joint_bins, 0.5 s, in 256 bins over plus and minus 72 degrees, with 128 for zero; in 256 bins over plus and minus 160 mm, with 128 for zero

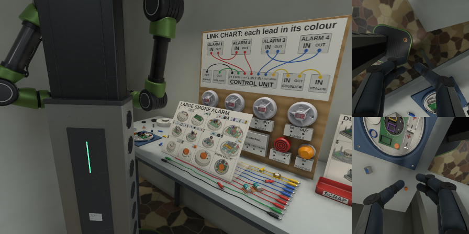R joints -48 6 94 -32 -81 -117, 418 84 102, -4 5 -100, -97 25 6, 23, tips 0 -21 145, 12 20 146, -12 20 146. L joints -49 -38 126 -35 -70 -116, 232 136 85, -4 3 -100, 99 15 -3, 17, tips 0 17 146, 12 -17 146, -12 -17 147. Torso joints 738. Base. Camera -735 -308 474, 96 4 -27, 5 -100 1

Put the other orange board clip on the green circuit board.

127 143 93 133 159 109 48 128 128 128 128 128 128 128 128 128 128 128 128 128 128 128 34 128 128 128 128 128 128 128 128 128 128 128 128 128
